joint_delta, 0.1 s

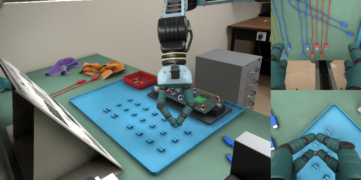R joints 90 51 -102 94 -89 53 -96, 568 -182 75, 28 31 -91, 74 -68 0, 0, tips 19 -8 130, 19 7 131, -19 10 131, -19 -11 131. L joints 96 27 -73 87 -85 110 -29, 489 103 266, 0 0 -100, 0 -100 0, 112, tips 19 66 131, 19 -66 131, -19 -66 131, -19 66 131. Torso joints 655. Base. Camera 890 140 381, -50 -75 -43, -81 58 -9

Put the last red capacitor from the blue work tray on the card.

R521634500630492522494500t500500501i500499499m500497499r500503499 L500500500500500500501500 B500500500
